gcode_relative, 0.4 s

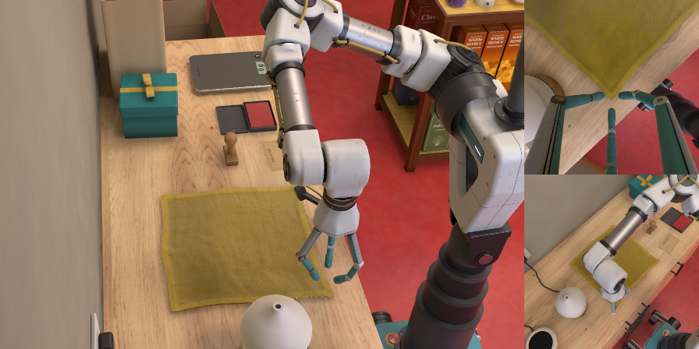R 371 117 65, 0 0 -100, -97 -23 0, 31, tips 0 -22 199, 19 11 200, -19 11 200. Camera 665 939 1135, -13 -71 -69, -99 15 4

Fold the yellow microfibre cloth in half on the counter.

G91 G1 X-1.0 Y1.2 Z-0.4 A0.0 B0.0 C0.4 S31.8
